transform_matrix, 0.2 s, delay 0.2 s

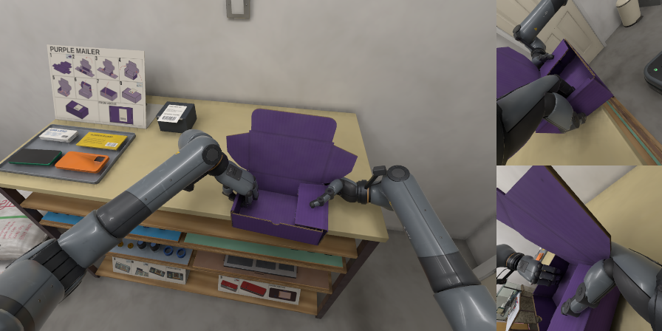R 583 -75 916, -43 88 -18, 89 38 -26, 96, tips 17 -9 122, 29 106 123, 6 107 124, -18 107 121. L 550 103 878, 15 2 -99, 8 100 3, 4, tips 16 -36 122, 24 -56 123, 6 -58 122, -14 -57 118. Base. Camera 129 13 1445, 70 11 -70, 15 -99 0
right matrix: 0.160 0.888 -0.432 0.583 0.273 0.381 0.884 -0.075 0.949 -0.259 -0.181 0.916; gripper: 0.096; thumb: 0.017 -0.009 0.122; index: 0.029 0.106 0.123; middle: 0.006 0.107 0.124; ring: -0.018 0.107 0.121
left matrix: -0.986 0.079 0.147 0.550 0.082 0.996 0.020 0.103 -0.145 0.031 -0.989 0.878; gripper: 0.004; thumb: 0.016 -0.036 0.122; index: 0.024 -0.056 0.123; middle: 0.006 -0.058 0.122; ring: -0.014 -0.057 0.118
base: 0.000 0.000 0.000

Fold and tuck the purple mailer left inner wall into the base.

right matrix: 0.156 0.889 -0.431 0.583 0.271 0.381 0.884 -0.075 0.950 -0.254 -0.182 0.914; thumb: 0.015 -0.008 0.122; middle: 0.006 0.106 0.124; ring: -0.018 0.106 0.121
left matrix: -0.987 0.079 0.139 0.549 0.081 0.997 0.010 0.101 -0.138 0.021 -0.990 0.874; gripper: 0.000; thumb: 0.020 -0.059 0.113; index: 0.024 -0.042 0.117; middle: 0.005 -0.056 0.122; ring: -0.014 -0.053 0.117
